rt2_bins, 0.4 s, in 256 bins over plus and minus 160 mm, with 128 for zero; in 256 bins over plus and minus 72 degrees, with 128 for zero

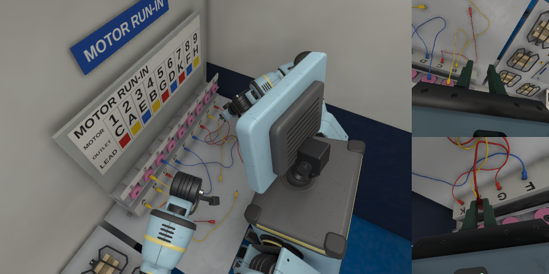R 483 -348 975, 48 -14 -87, 28 96 0, 12. L 362 203 1144, 10 2 -100, -15 99 0, 30. Base. Camera 186 370 1910, 28 -49 -83, -87 -49 -1

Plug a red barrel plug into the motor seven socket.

0 184 149 147 128 128 151 255 128 128 128 128 128 128 186 128 128 128
